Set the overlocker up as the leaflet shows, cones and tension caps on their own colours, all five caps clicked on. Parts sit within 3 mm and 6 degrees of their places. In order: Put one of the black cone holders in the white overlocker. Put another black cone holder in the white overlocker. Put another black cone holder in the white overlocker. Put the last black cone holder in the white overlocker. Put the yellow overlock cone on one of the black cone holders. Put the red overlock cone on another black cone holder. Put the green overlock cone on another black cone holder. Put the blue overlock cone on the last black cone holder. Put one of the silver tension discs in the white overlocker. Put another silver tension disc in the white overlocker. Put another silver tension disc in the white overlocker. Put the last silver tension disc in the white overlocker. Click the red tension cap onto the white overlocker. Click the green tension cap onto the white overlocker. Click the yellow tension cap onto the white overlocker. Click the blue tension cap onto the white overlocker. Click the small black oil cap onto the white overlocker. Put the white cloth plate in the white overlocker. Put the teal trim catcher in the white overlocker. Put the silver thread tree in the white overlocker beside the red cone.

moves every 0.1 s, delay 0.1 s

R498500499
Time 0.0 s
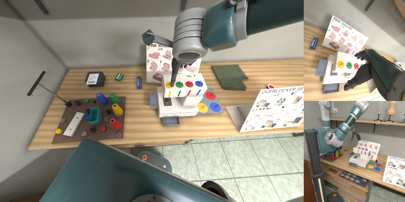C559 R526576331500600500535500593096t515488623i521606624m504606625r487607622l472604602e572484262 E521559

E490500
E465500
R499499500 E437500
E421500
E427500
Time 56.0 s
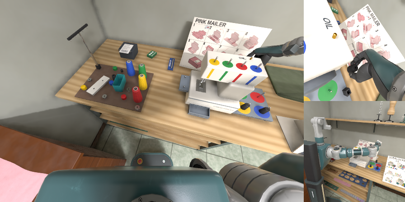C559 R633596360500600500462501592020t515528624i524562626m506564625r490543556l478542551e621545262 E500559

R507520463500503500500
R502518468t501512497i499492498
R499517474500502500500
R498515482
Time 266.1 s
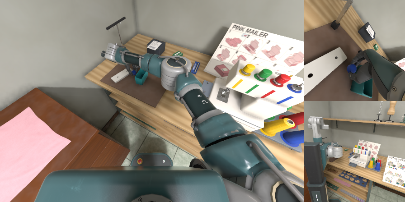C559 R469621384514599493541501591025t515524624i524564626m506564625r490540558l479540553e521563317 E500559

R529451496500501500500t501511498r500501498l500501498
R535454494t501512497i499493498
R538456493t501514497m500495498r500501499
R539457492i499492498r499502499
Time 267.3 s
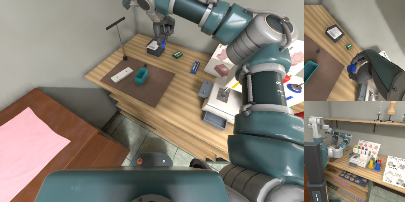C559 R515567376514599493543500590025t515525624i524564626m506564626r490543556l478541551e566535315 E500559

R539460487e530471478
R539461486e530476477
R541463484500499500500e530477474
R543466482e531482472
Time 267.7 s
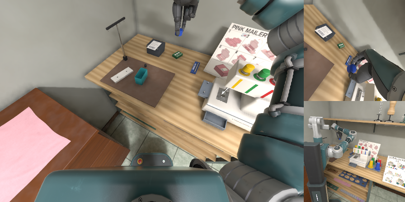C559 R530553372514599493543500590025t515524624i524564626m506564626r490543556l478541551e579523307 E500559

R545471478e533491472
R546478475e534497471
R547486473e535497466
R547492470e536502463
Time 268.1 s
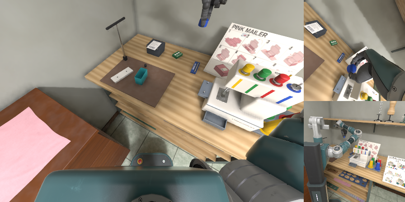C559 R551540362514599493542500591025t515524624i524564626m506564626r490543556l478541551e593518294 E500559

R547497468e536510463
R547502468e534516463
R547504468
R547505468
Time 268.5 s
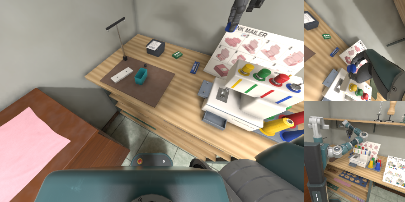C559 R571540350514599493542500591025t515524624i524564626m506564626r490543556l478541551e608521279 E500559

R547506468
R547508468
R547508468
R547509468
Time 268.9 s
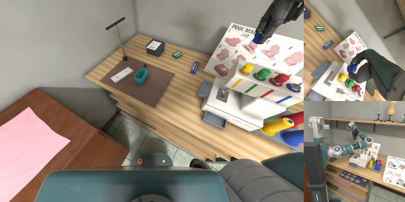C559 R592543337514599493542501591025t515524624i524564626m506564626r490543556l478541551e619531262 E500559

R546512468
R545514468
R542515469499500499500
R540515470
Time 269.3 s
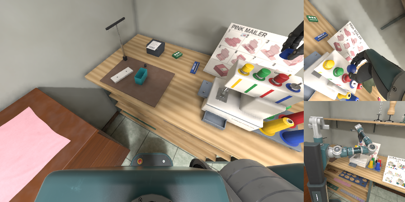C559 R611548324514599493542501591025t515524624i524564626m506564626r490543556l478541551e625544246 E500559

R535515473
R530515476
R524514481
R518512486500501500500e498517482
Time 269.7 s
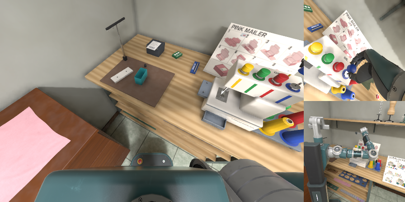C559 R626555314514599493541501591025t515524624i524564626m506564626r490543556l478541551e626554232 E500559

R511512491e498515487
R505511495
hold
hold
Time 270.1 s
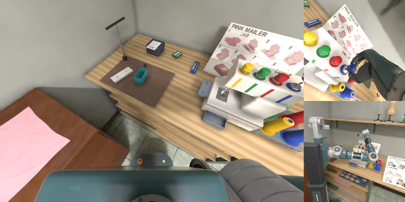C559 R630559310514599492542501591025t515524624i524564626m506564626r490543556l478541551e625559226 E500559

hold
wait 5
Rt502510498
R498500500
hold
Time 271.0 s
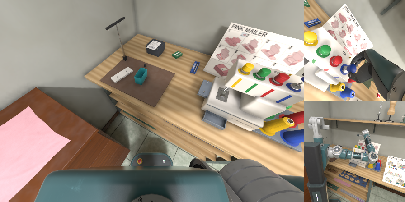C559 R630559311514599492542501591025t515524624i524564626m506564626r490543556l478541551e625559226 E500559

hold
hold
R499502500
R499504501
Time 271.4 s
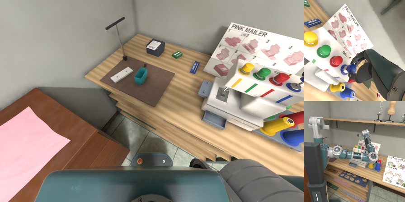C559 R630560311514599492542501591025t516524624i524564626m506564626r490543556l478541551e625559226 E500559

R499506501
R499506500
R499506499
R498506499
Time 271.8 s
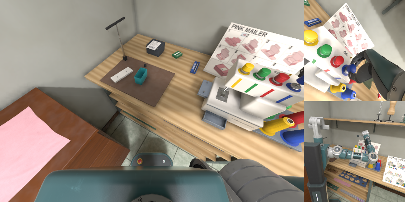C559 R630562311514599492542501591025t516524624i524564626m506564626r490543556l478541551e625559225 E500559

R499506499
R499506500
hold
hold
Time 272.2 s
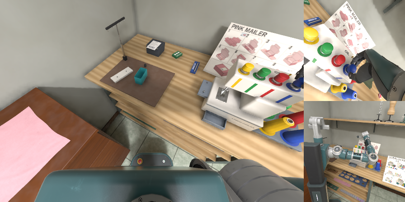C559 R630565311514599492542501591025t516524624i524564625m506563625r490543556l478541551e624560224 E500559

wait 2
R499500500t500508498i499496499m500498499
R499501500t500503500i500499500m500499500
Rt500499500i500501500m500501500
R499498499501500500500i500501500m500501500
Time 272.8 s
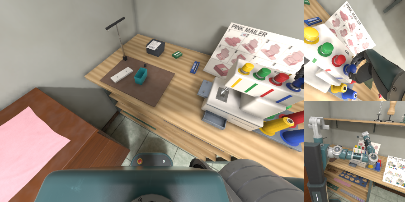C559 R630565311514599492542501591025t515524624i524564626m506564625r490543556l478541551e624560224 E500559

R499494499502500503500t501499500i500502500m500502500
R499490499504500507500t501498500i500503500m500503500
R500487500505500509500t500495500i500507500m500507500r500499501l500499501
R502486502505500509500t500491500i500512500m500512500r500499502
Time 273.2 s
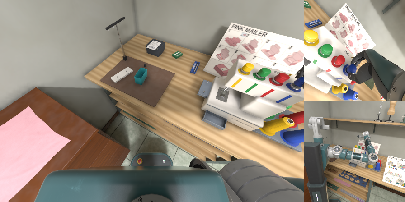C559 R630564311511599494542501591029t515522625i524566626m506565626r490543556l478541551e624560223 E500559

R505490511504500506500t500494500r500498506l501498505
R508495519t500498500r500499504l501499504
R507500518r500499507l501498504
R504502511l501500504
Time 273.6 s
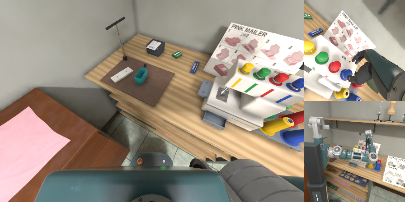C559 R632559316500600500542500591048t515515625i524578626m506577626r490541561l478539555e625558226 E500559

R501505503r500499504
R499507500r500500502l500500503
R499510499
R499513498l500500501
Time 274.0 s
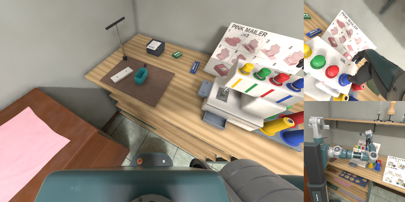C559 R633561319500600501542499591048t515515625i524578626m506578626r490540566l479539559e625557227 E500559

R500518499
R501522500t500499500e498509493
R502522500499500500500
R503521500t501497501
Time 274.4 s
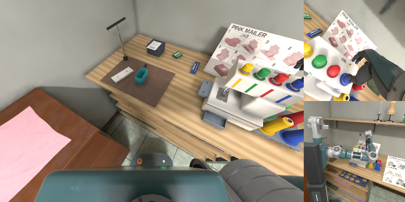C559 R634562320500600501542499591046t514518623i524578626m506578626r490540566l478539560e626558228 E500559

R503514500
R502506500t501496502
R501498500
R499493498
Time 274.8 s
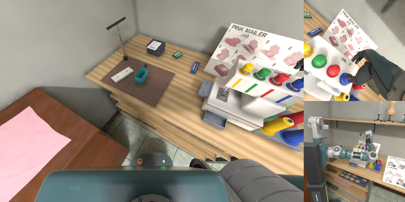C559 R634562319499600499542502591047t516516624i524578626m506578626r490540566l478539560e626558228 E500559

R494491490t499498501
R490493483t499501500
R489499480
R491503483
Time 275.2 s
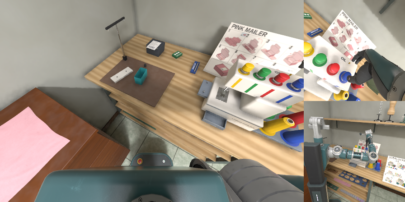C559 R632560316500600500542500591050t515513625i524578626m506578626r490540566l478539560e625559226 E500559

R494503490
Rt500501500
hold
hold
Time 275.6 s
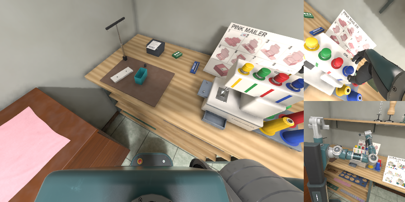C559 R630561311500600500542500591048t515515625i524578626m506578626r490540566l478539560e624561223 E500559

R499506499t500506500i500494500m500494500
R499513499
R499514499i500494500m500494500e498508494
R499509500t500505500i499494500m500494500
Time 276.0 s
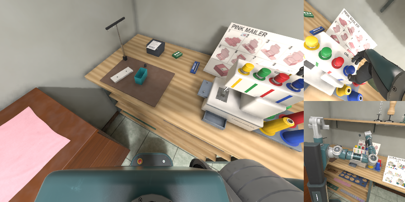C559 R630563311500600500542500591040t515519625i524574626m506573626r490540566l478539560e624562221 E500559

R499504499t500505500i500494500m500494500
Rt500506500i500494500m500494500
Rt500500499i500494499m500494499
R499500500i500494499m500494499
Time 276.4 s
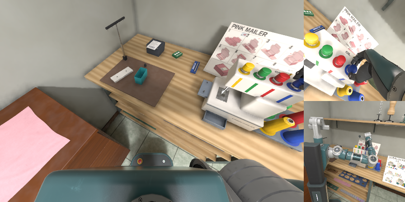C559 R630566311500600500542500591028t515524625i524567626m506566626r490540566l478539560e623563221 E500559

Ri500494500m500499500
Rt500506499i499500500m500499499
R498498499t500511498i499499499m500498498r500500498l501500498
R498496499t501514498i499498499m500495498r500500497
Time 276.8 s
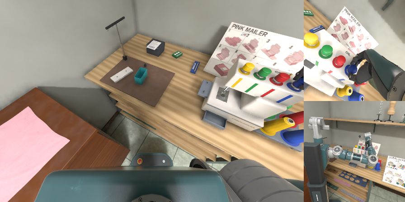C559 R630566311500600500542500591027t515522624i524562626m506564626r490540566l478539560e623563220 E500559

R499495500t501510499m500496499l501500497
R499494500t500510498i500496499m500495498r500500497l501500497
Rt500511498m500494498r500500497
Rt500513497i499495498r500500497l501500498
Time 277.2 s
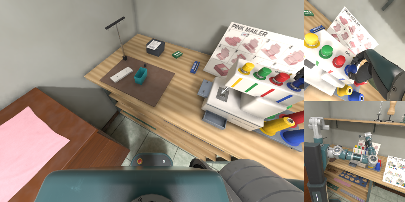C559 R630565311500600500542500591026t516524625i524564626m506565626r490540563l479539557e623563221 E500559

Rr500500497l500500498
Rt500513497i499495499m499492497l500500498
Rr500501497l500500498
hold
Rt500510498i499496499m500494498l500501499
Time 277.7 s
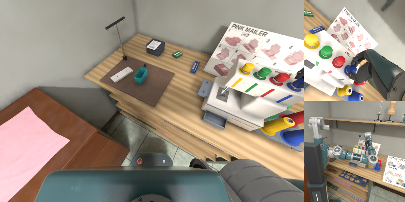C559 R630564311500600500542500591024t516525625i524563625m506565626r490540559l479539554e623562221 E500559

R499500499t500503499i500499499m500498499r500500501l500500501
R499501499t500499500i500501500m500501500
R499500499t500499500i500502500m500502500r500499501
R499497499t500498500i500502500m500502500
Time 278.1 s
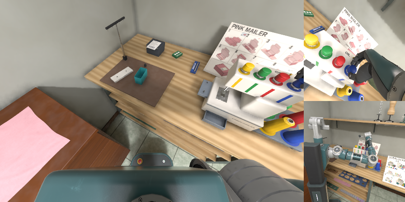C559 R630565311500600500542500591027t516523625i524564625m506566626r490541559l479539554e623563221 E500559

R499487500t500498500i500503500m500502500
R498477503500499500500t500495500i500507500m500506500r500500501l500500501
R497473513500495500500t500498500r500500503l500500502
R496475523500493500500t499500500r500500504
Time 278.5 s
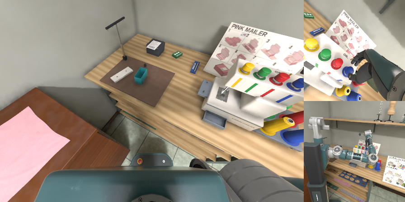C559 R630558312500600500541500591035t516520625i524569625m506570626r490540560l478539554e624560224 E500559

R496480526500492499500r500500504
R496484522500493499500m500500499r500501503l501500502
R497488515500495500500t500501500r500500502
R497492510501497500500r500500502
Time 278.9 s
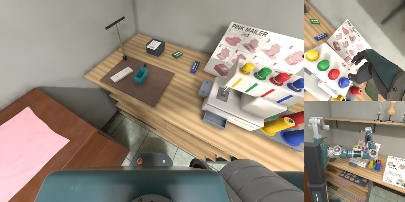C559 R629551322501600500531500595037t515521625i524572625m506572625r490540564l479539557e626553233 E500559

R498496505501498500500l500500502
hold
Rl500500502
R498499498
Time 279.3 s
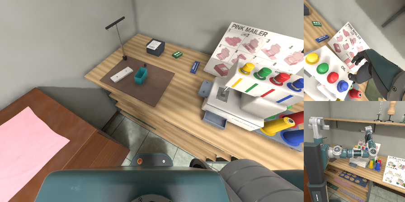C559 R629549324500600500529500596036t515521625i524572625m506572625r490540566l479539559e626551236 E500559

B500500502
B499500511
R499499499 B498500527
B497500546
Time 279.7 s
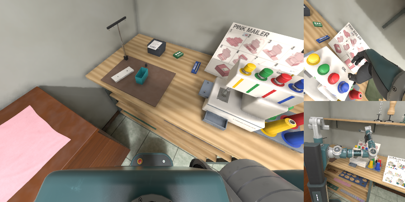C559 R628549324500600500529499596036t515521625i524572625m506572625r490540566l479539559e626551235 E500559

B497500559
B497500564
B497500560
B497501549
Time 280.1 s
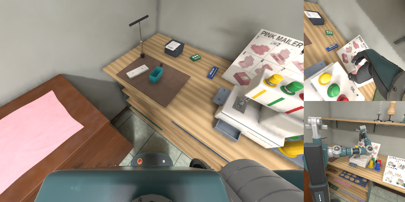C559 R628549324500600500529500596036t515521625i524572625m506572625r490540566l479539559e626551233 E500559

B498501531
B499500512
hold
hold
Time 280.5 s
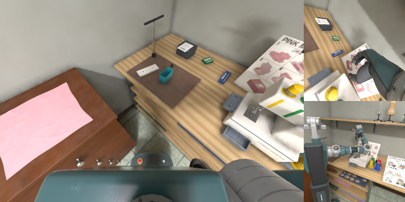C559 R629549324501600500529500596036t515521625i524572625m506572625r490540566l479539559e626551236 E500559

hold
hold
hold
hold
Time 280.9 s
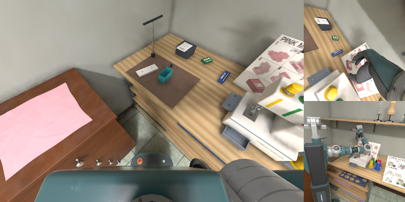C559 R628549324500600500529500596036t515521625i524572625m506572625r490540566l479539559e626551236 E500559

hold
R491496506
R482492514500501500500
R471488524
R465485530500501500500
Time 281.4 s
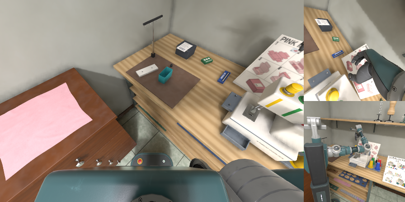C559 R625548327500600500529500596036t515521625i524572625m506572625r490540566l479539559e626549239 E500559

R461483535500501500500
R460483536500502500500
R461483537
R462483538
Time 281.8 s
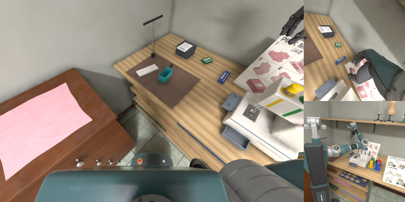C559 R610542341500600500531500595036t515521625i524572625m506572625r490540566l479539559e623540253 E500559

R462486539e483476537
R462489540e481477535
R462493540
R462500540
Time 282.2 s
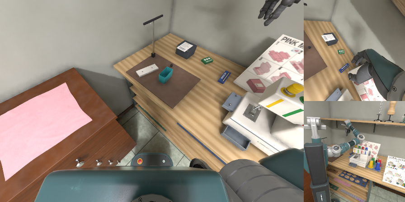C559 R595536358500600500532500595036t515521625i524572625m506572625r490540566l479539559e616529269 E500559

R462509539
R463516537
R464524534501499500500
R466530531e482504524
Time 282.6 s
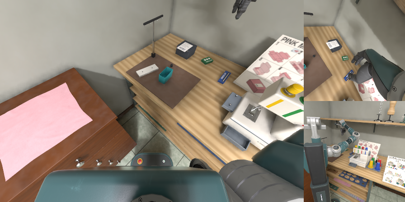C559 R579539374501600500532500595036t515521625i524572625m506572625r490540566l479539559e606525284 E500559

R468535528500499500500e484508521
R470538525500498500500e485510520
R471542523
R472543521501498500500
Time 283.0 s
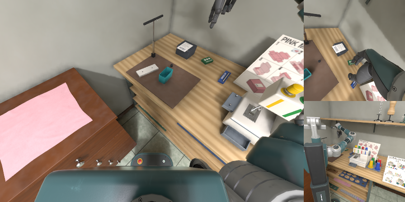C559 R568551386501600499530500595036t515521625i524572625m506572625r490540566l479539559e599527294 E500559

R473545520501497500500
R474545519501496501500
R475547517500496501500e485518516
R476547516500496500500
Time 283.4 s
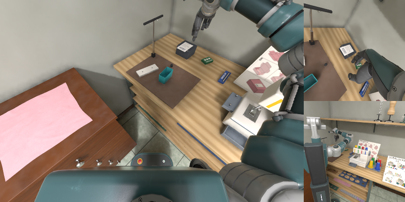C559 R555572396500600500526500597036t515521625i524572625m506572625r490540566l479539559e593535301 E500559

R477548514501495500500
R478549513501494500500
R480547512500494500500
R481544511500494500500e483520511
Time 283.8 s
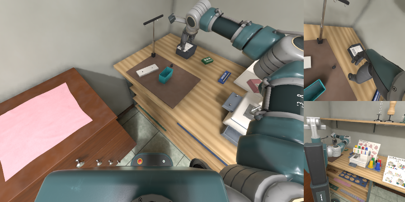C559 R546593402500600500519500598036t515521625i524572625m506572625r490540566l479539559e587543307 E500559

R483540509501495500500
R486535507501496500500
R489529505500496500500
R492524504500497500500
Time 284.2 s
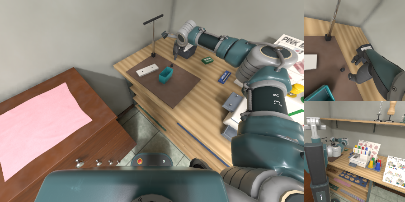C559 R539610407500600500511500599036t515521625i524572625m506572625r490540566l479539559e580551311 E500559

R494518502
R497513500
R498506499
hold
